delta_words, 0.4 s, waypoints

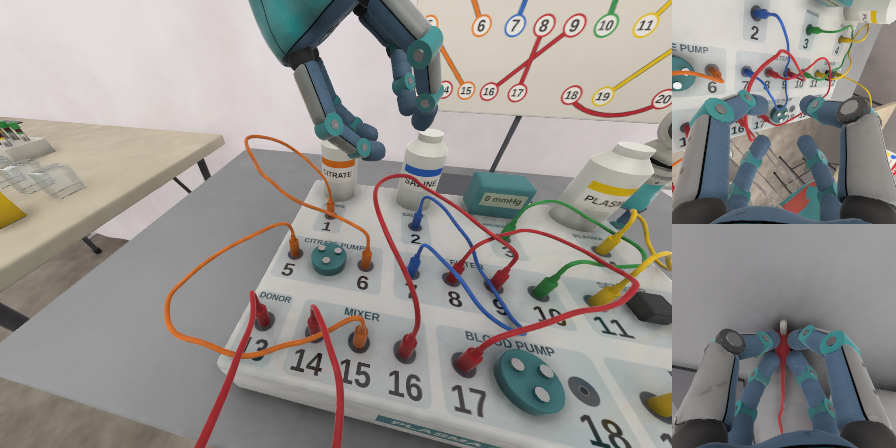R 510 302 355, 4 98 20, -83 14 -54, 13, tips 0 -14 122, 13 0 122, 0 12 123, -15 0 122. L 44 59 193, 61 79 -3, 56 -40 72, 40, tips 0 27 123, 27 0 123, 0 -27 123, -27 0 123. Base. Head 0 41. Camera 1078, 0 66 75, 100 0 0

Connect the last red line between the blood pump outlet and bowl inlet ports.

R right 2 near 2 close 13t500507497i490500495m500489494r511500495 L right 1 away 1 tipaway 0t500500500i501500500m500499501r500500500 B500500499
